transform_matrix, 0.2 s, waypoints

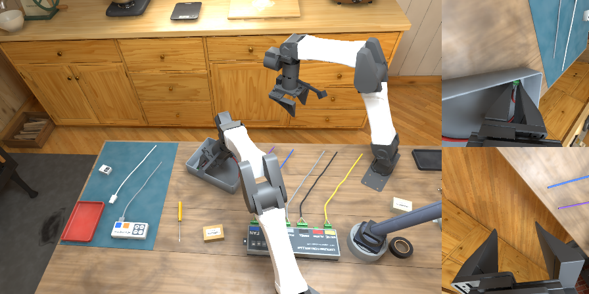R 398 -295 115, -4 -2 -100, 0 100 -2, 75. L 565 94 36, 52 22 -83, 85 -10 51, 9. Camera 65 488 880, 45 -47 -76, -78 -63 -8
right matrix: -0.999 0.002 -0.039 0.398 0.002 1.000 -0.019 -0.295 0.039 -0.019 -0.999 0.115; gripper: 0.075
left matrix: -0.025 0.855 0.519 0.565 0.970 -0.104 0.219 0.094 0.241 0.509 -0.827 0.036; gripper: 0.009

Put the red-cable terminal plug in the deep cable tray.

right matrix: -0.999 0.001 -0.039 0.398 0.002 1.000 -0.019 -0.295 0.039 -0.019 -0.999 0.115
left matrix: -0.047 0.862 0.505 0.566 0.980 -0.058 0.190 0.096 0.193 0.503 -0.842 0.029; gripper: 0.000
